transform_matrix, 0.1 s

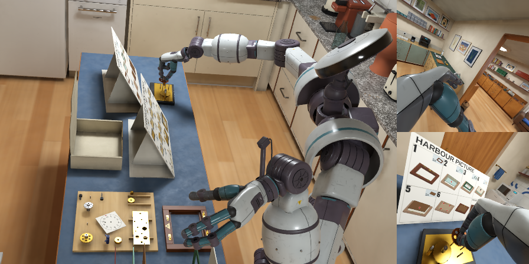R 668 -809 121, 13 -1 -99, 92 -37 12, 0, tips 22 43 153, 24 70 155, 9 56 78. L 470 636 610, 90 3 -44, -2 -99 -11, 119, tips 21 14 152, 30 -130 154, 6 -130 154. Base. Camera 520 1418 1396, -3 -81 -58, -99 -7 15
right matrix: 0.366 0.922 0.128 0.668 0.930 -0.368 -0.006 -0.809 0.042 0.122 -0.992 0.121; gripper: 0.000; thumb: 0.022 0.043 0.153; index: 0.024 0.070 0.155; middle: 0.009 0.056 0.078
left matrix: 0.439 -0.019 0.898 0.470 -0.109 -0.993 0.033 0.636 0.892 -0.112 -0.438 0.610; gripper: 0.119; thumb: 0.021 0.014 0.152; index: 0.030 -0.130 0.154; middle: 0.006 -0.130 0.154
base: 0.000 0.000 0.000

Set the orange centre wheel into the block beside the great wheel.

right matrix: 0.366 0.922 0.128 0.668 0.930 -0.368 -0.006 -0.809 0.042 0.121 -0.992 0.115; thumb: 0.023 0.054 0.150; index: 0.026 0.059 0.152
left matrix: 0.439 -0.019 0.898 0.470 -0.109 -0.993 0.033 0.636 0.892 -0.112 -0.438 0.609
